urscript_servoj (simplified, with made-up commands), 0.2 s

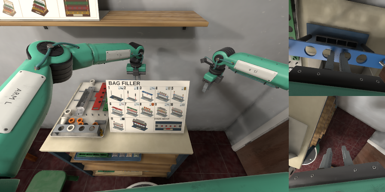R joints 89 61 -93 92 -91 86 -1, 616 -419 158, 1 0 -100, 53 -85 0, 27. L joints 99 2 -116 54 -67 75 41, 730 -9 149, 0 0 -100, -11 -99 0, 14. Torso joints 657. Base. Camera 137 -9 628, 69 -6 -72, -8 -100 0
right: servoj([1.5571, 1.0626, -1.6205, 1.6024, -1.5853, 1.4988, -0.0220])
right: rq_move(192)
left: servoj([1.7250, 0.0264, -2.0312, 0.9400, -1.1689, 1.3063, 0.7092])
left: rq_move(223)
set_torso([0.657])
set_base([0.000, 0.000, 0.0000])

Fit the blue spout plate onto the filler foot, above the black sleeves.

right: servoj([1.5569, 1.0619, -1.6206, 1.6014, -1.5853, 1.4987, -0.0224])
left: servoj([1.7073, 0.0242, -2.0366, 0.9343, -1.1768, 1.2922, 0.7078])
left: rq_move(254)
set_base([0.000, 0.000, -0.0001])
